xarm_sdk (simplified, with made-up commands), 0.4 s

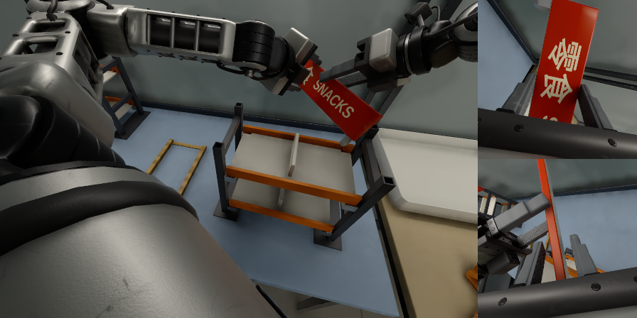R 522 197 329, -1 80 -61, 76 -39 -52, 36. L 532 264 316, 88 -6 -48, 45 -25 86, 60. Base. Head 45 49. Camera 95 55 532, 46 46 -75, 71 -71 0
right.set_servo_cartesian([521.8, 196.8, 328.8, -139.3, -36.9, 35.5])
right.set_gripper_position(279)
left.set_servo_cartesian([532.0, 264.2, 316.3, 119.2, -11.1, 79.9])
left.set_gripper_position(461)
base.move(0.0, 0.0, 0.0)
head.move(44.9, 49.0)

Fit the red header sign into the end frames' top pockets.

right.set_servo_cartesian([521.5, 208.3, 320.2, -139.2, -37.4, 35.4])
left.set_servo_cartesian([531.9, 264.0, 316.7, 119.1, -11.1, 79.9])
left.set_gripper_position(384)
base.move(-0.1, 0.0, 0.0)
